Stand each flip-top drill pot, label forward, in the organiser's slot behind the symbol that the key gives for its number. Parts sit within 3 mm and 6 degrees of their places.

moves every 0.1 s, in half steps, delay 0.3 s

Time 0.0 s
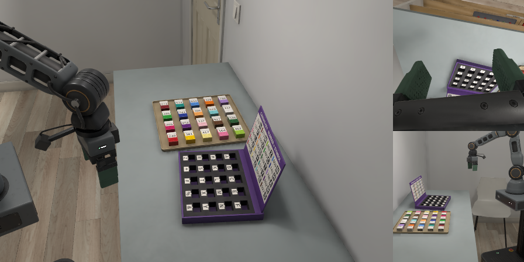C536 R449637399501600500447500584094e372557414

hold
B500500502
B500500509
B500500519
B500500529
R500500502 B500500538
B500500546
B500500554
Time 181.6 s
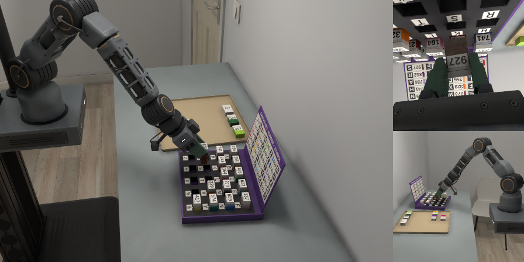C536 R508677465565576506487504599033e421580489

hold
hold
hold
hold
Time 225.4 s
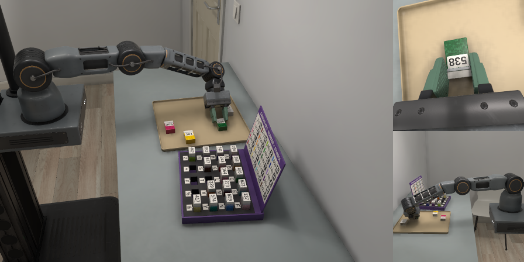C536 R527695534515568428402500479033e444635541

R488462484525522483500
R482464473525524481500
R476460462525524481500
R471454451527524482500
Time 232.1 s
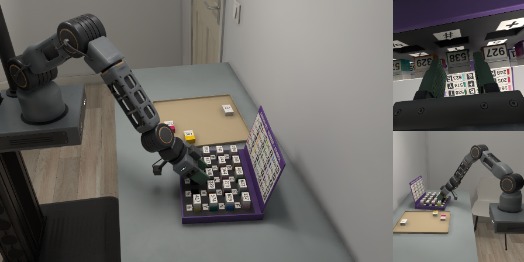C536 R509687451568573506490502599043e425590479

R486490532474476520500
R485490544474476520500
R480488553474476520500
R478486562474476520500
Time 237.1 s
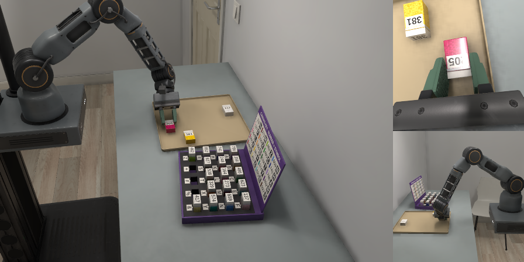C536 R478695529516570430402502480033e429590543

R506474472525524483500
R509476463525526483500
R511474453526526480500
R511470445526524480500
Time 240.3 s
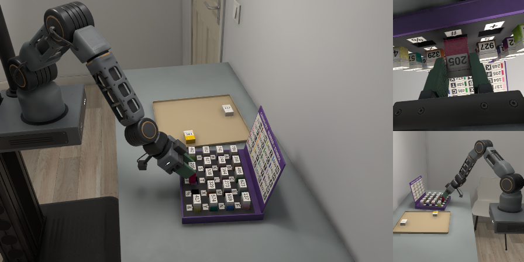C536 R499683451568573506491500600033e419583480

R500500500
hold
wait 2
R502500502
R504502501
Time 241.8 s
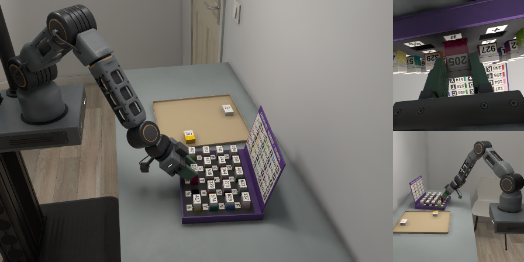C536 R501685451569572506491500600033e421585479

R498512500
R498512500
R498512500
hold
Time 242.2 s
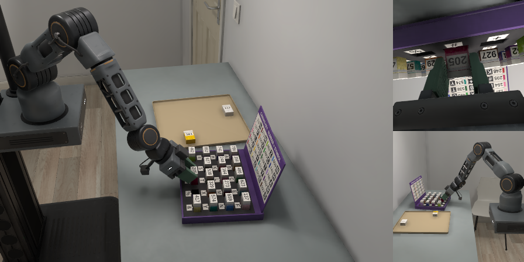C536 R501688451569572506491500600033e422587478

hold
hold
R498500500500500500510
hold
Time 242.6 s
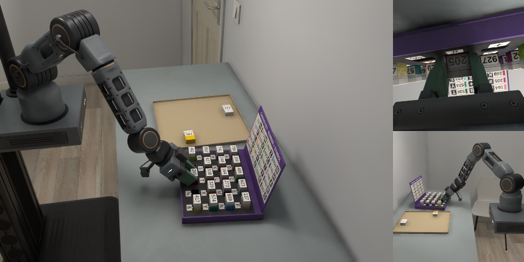C536 R501690451569573506491500600033e422588478

hold
hold
hold
hold
R500498500
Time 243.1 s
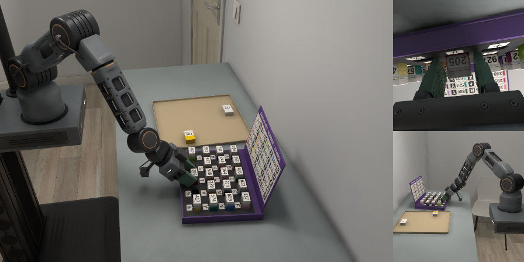C536 R501690451569573506491500600043e422588478

R498494498
R492484500498498502500
R484468499495496505500
R480458500489490508500
R478460503482482514500
R483470508477478517500
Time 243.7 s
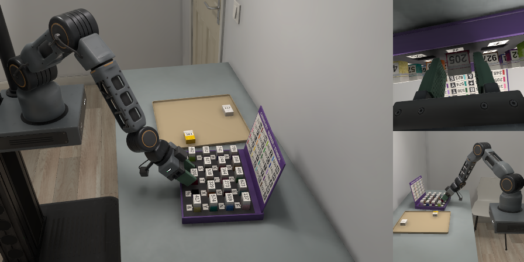C536 R500688451568573506491501600043e421587478

R491484516474476520500
R497492525474476520500
R499494535474476520500
R499496545474474520500
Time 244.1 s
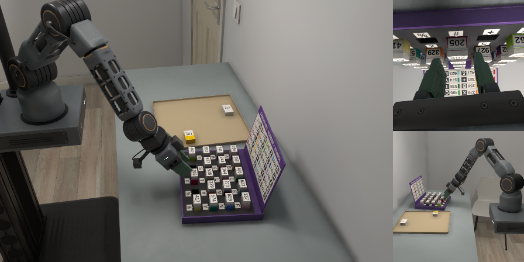C536 R496680451561579504480511597043e417580482

R501494553474474520500
R501496555474476522500
R502496557474476522500
R500498559474476520500
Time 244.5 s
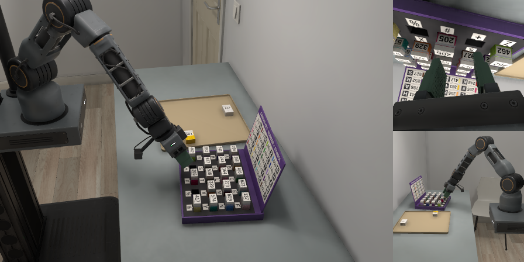C536 R495679458549587497460525588043e417577488

R500500559474476520500
R500500557474476520500
R502500557474476520500
R502502557475476519500
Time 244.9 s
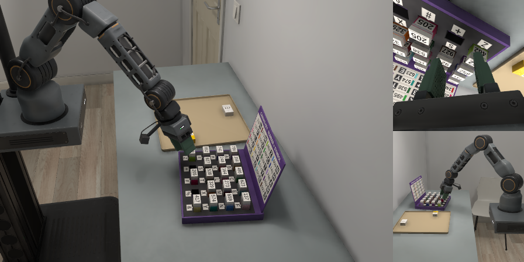C536 R495678471537592488442533574043e419575497

R502506557475476519500
R502508557474476520500
R502508557474476520500
R504508558474476522500
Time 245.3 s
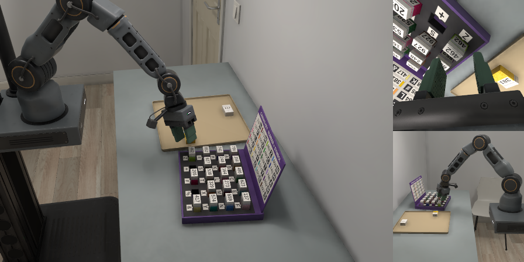C536 R496678483527593476425536556043e421575505

R504510556476476521500
R502514557475474519500
R502514557475474519500
R503514554474476520500
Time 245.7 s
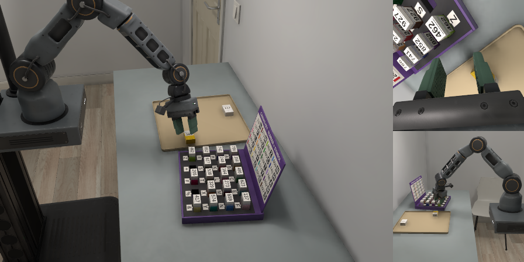C536 R496680495519590462412533534043e425577514

R504514548474476520500
R502512538474476520500
R502512530475476519500
R502516520475476519500
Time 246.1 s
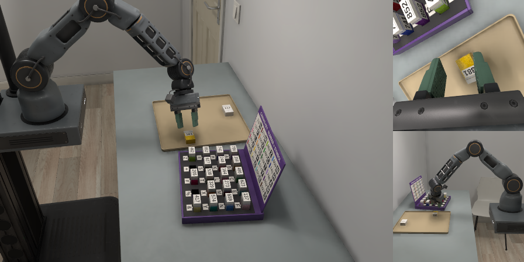C536 R497683507514584448404524512043e429583523

R501520512475476519500
R499518506479480515500
R500512502486486511500
R502506500491492506500
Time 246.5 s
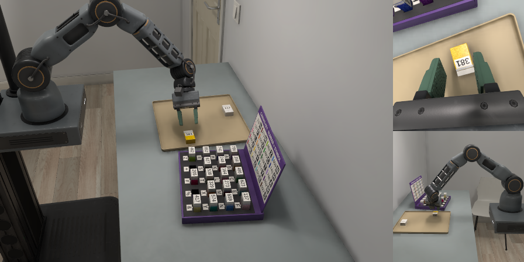C536 R497685514513575436401510492043e432589530

R500502498
hold
hold
hold
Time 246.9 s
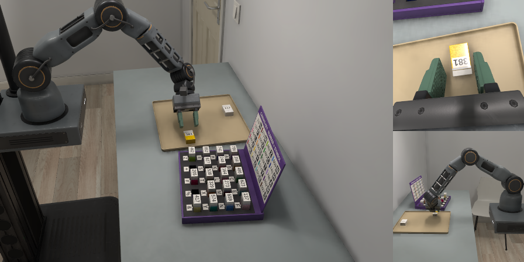C536 R497688514514568428402500480043e434593533

R502518498
R502534498502500500500
R500538498
R498530498500500500486
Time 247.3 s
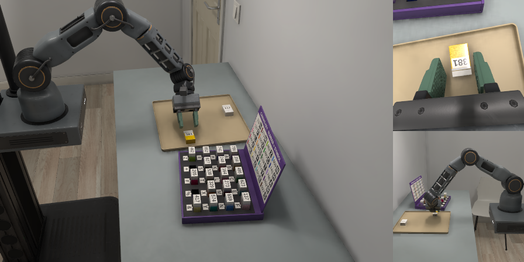C536 R497688514515568428402500480043e434593533

R500518498
R500510500
hold
R500500500
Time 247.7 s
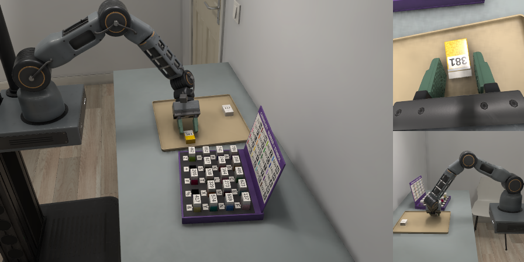C536 R497696514514568428402500480043e437597533

hold
hold
hold
hold
hold
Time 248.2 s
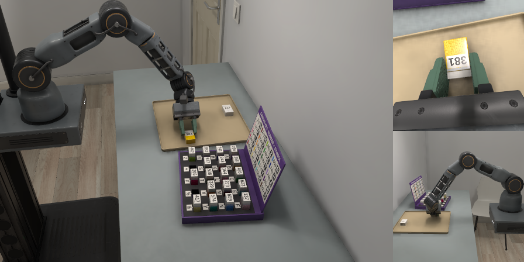C536 R497696514515568429402500480033e437598534

R500494500502500500500
R500488500502502502500
R498476500507506505500
R496466501512510508500
R496468499519516512500
R495478495524522515500
R494488491528524515500
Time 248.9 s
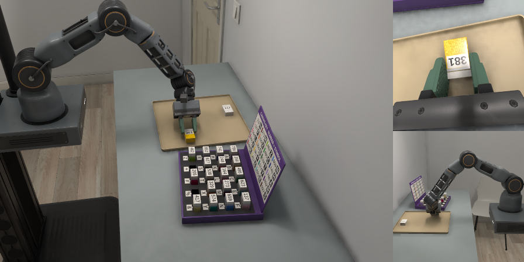C536 R497694514512570430402499482033e436596533

R491490488529524512500
R490490482531522512500
R491490477533522510500
R493488475534524507500
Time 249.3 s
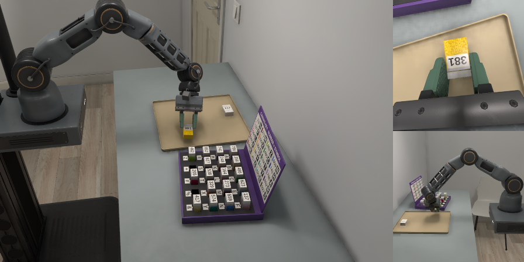C536 R496689513496581442401491495033e436593528

R492486471533524503500
R491486469533524501500
R491488467531524500500
R493488469532524497500
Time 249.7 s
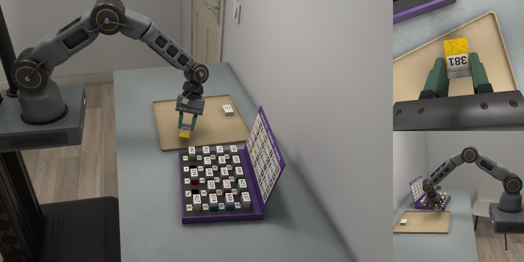C536 R494686509482592464402484508033e435591520

R493488469532524495500
R495488466531526493500
R495490466529526490500
R497490466528526488500
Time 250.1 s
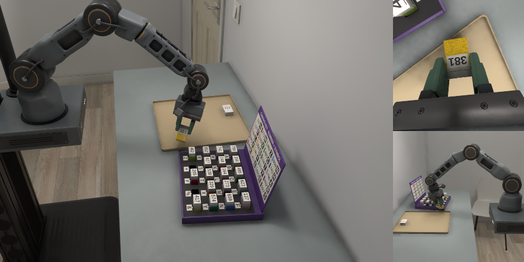C536 R492684502478597490404481521033e434588510

R497490466526528486500
R497492466523528485500
R497492466523528483500
R499494465521530481500
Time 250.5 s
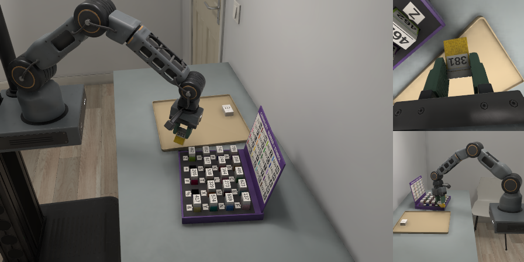C536 R491682495485598515408481534033e430585501

R498494464518530480500
R498496464516532480500
R498496462514532481500
R500498461512532481500
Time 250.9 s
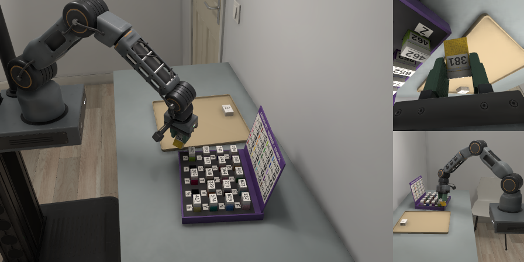C536 R491680488502594533415484550033e426583494

R500498459510534480500
R498500460508534480500
R498500462506536480500
R498502464505536483500
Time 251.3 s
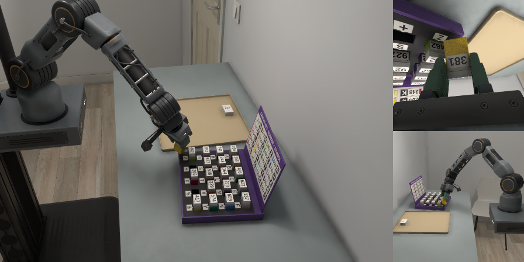C536 R491679480524589540427490567033e421580488

R499502465503536485500
R502504469501536485500
R504504473499538486500
R514506479499540486500
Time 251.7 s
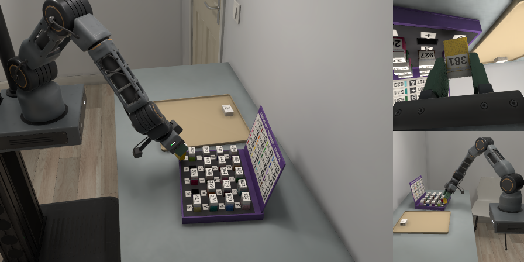C536 R491679472546582535445495584033e417579485

R523508485499538488500
R531512491498534492500
R531512493499530494500
R522508497499520496500
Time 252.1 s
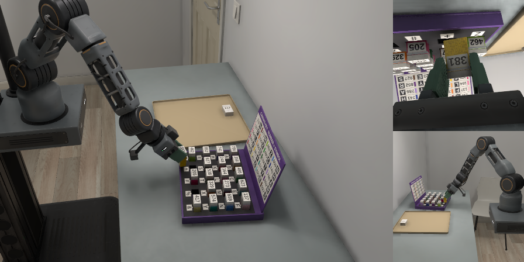C536 R492680466562576521470499595033e416578484

R512504499500510498500
hold
R502500500
hold
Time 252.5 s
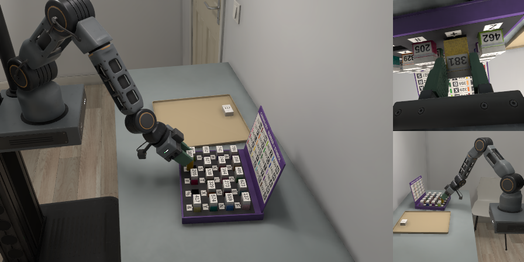C536 R498683464568573507490500599033e419579486

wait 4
R502500502
R506502501
R508504500
R508506500
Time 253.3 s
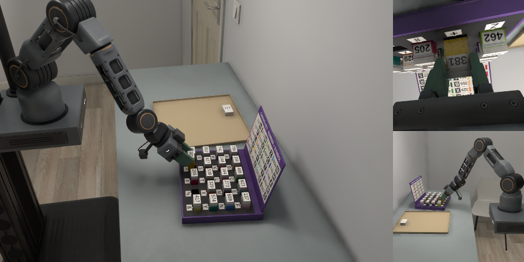C536 R498683464569573505491501600033e419580486

R504506501
R502510500
R500512500
R500512500
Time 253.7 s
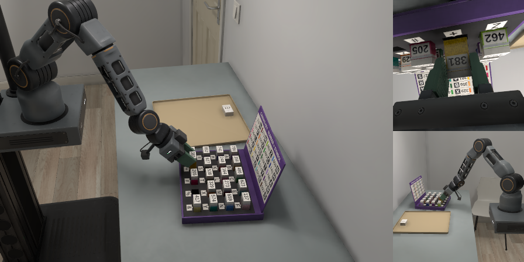C536 R500684464569573505491501600033e420581486

R500510500
R500510500
R500512500
R500512500
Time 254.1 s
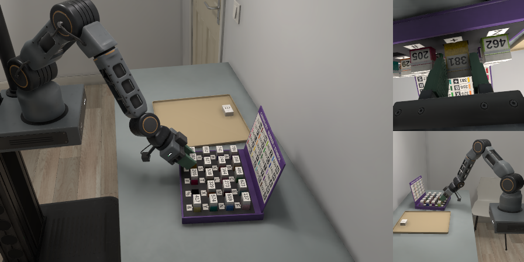C536 R500686464569572505491500600033e422582486

R500512500
R500510498
R500508498
hold
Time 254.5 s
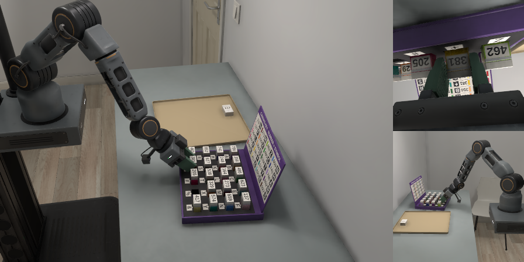C536 R500689464569573506491500600033e423584485

hold
R500500500500502500510
hold
hold
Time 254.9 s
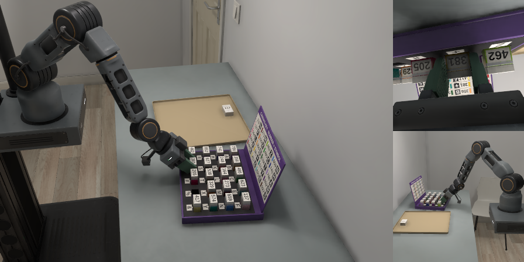C536 R500690464569572506491500600033e423585484

hold
hold
hold
hold
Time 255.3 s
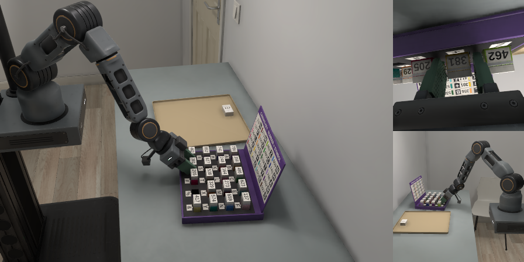C536 R500690464569572505492500600043e423584484

R496496501
R492492500
R482482502500498500500
R473474506502496500500
R472472514504496497500
R479478525505494497500
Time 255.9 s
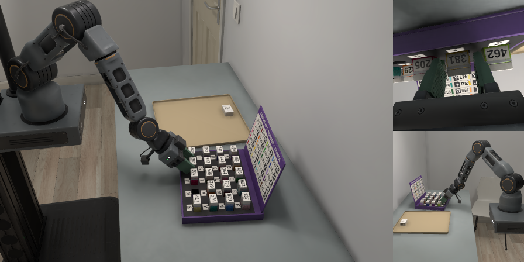C536 R499689464569572505492500600043e423584485

R488482539510490498500
R495484554512486498500
R498486570514482497500
R501488582516480499522
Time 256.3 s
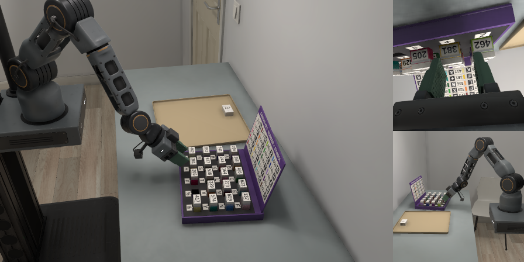C536 R494683468570571510488498599043e418579486

R504488587519476504500
R509488592520474508500
R515490593517474515500
R519494592514474519500
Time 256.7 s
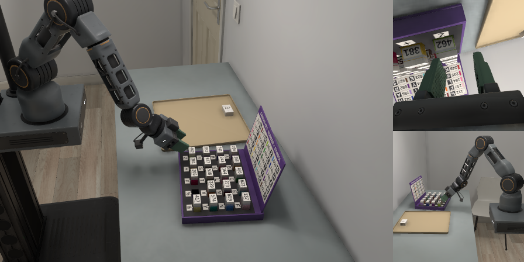C536 R493681483568568526476487596043e417576490

R523498589510474527500
R526500586504476530500
R532504585496482531500
R536506584489488533500
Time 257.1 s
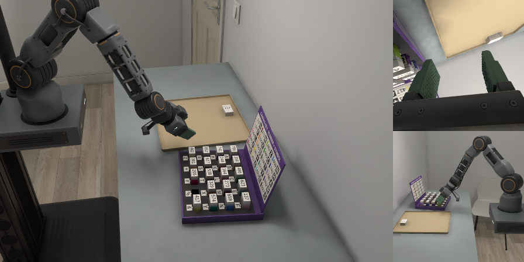C536 R496679503553572546460473588065e420577495

R542508583482494530500
R549510580475500528500
R558512580472506522500
R563514579471510516500
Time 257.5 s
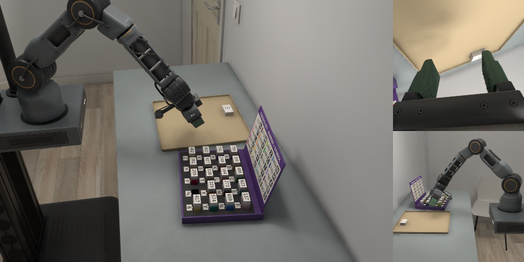C536 R503680521529583547457467584065e427581504

R567516578471514510500
R571516575473516506500
R572516571476516501500
R570516563479514498500
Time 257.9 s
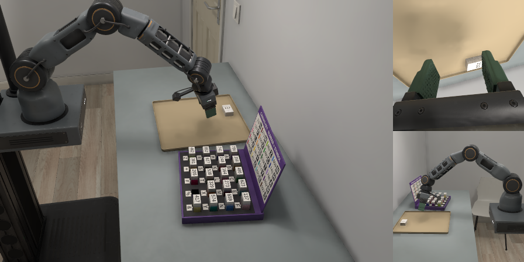C536 R516682538517594528465479591065e435589517

R559518549485512497500
R547518537489510496500
R532520524493506495500
R519520514495504497500
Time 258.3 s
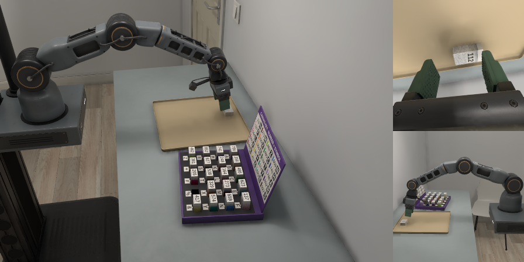C536 R530686552518598510475495597065e442607528

R509516506
R505510503
hold
hold
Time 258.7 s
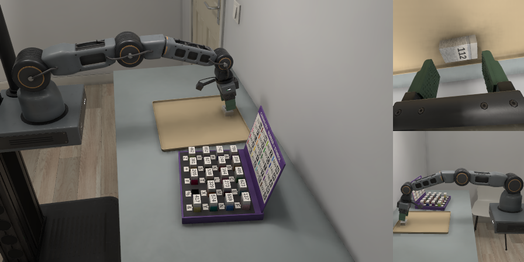C536 R536690557520598504479500598065e446624533

R500500498
hold
hold
R500516502500500498500
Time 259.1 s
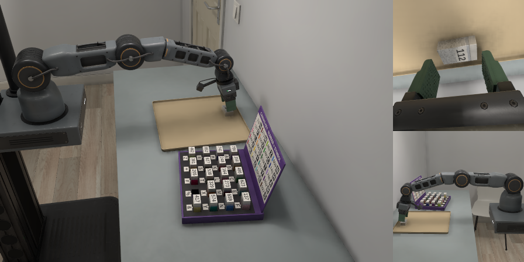C536 R536691557520598504479500598065e446626533

R500530502
R498536502
R500528500500500500487
R500516500
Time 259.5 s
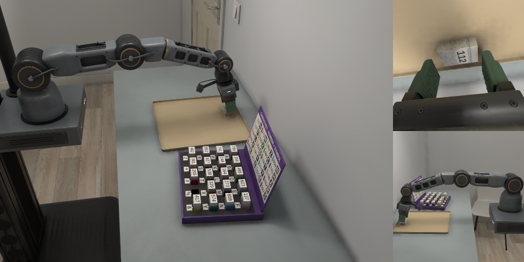C536 R536693557521598504479500598065e446626533

R500508500
hold
hold
hold
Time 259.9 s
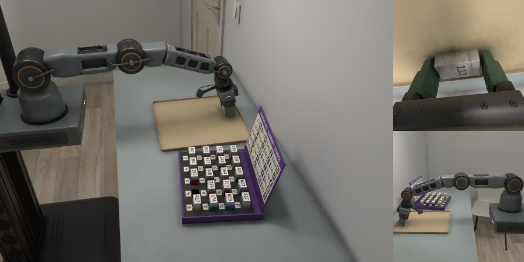C536 R536698557521598504479500598065e446630534

hold
R500500500500500500496
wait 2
R500496500
R500492498
R495486497
R486484493
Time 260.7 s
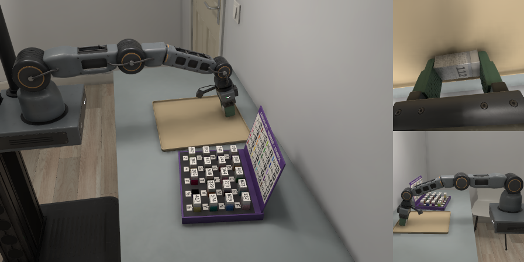C536 R536698557521598504479500598055e446630534

R470488484
R456494475
R444500469
R442504469
